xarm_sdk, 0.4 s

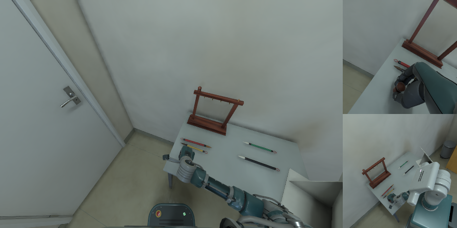R 399 -60 44, 15 15 -98, 92 -38 9, 13, tips 14 31 125, 22 59 126, 4 59 126, -12 52 121, -28 54 109. Base. Camera 130 -3 745, 66 1 -75, 1 -100 0
arm.set_servo_cartesian([399.1, -60.4, 43.9, 174.9, -11.3, 68.8])
arm.set_gripper_position(116)
arm.move_thumb(14.4, 30.9, 124.6)
arm.move_index(21.9, 58.8, 126.0)
arm.move_middle(3.7, 59.1, 125.8)
arm.move_ring(-12.4, 51.8, 121.2)
arm.move_little(-27.5, 54.0, 109.1)
base.move(0.0, 0.0, 0.0)

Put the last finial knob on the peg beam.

arm.set_servo_cartesian([429.0, -104.5, 120.4, 174.8, -11.0, 64.5])
arm.set_gripper_position(5)
arm.move_thumb(16.1, 43.4, 120.9)
arm.move_index(21.0, 50.0, 123.0)
arm.move_middle(4.0, 55.8, 124.4)
arm.move_little(-27.6, 54.2, 109.1)
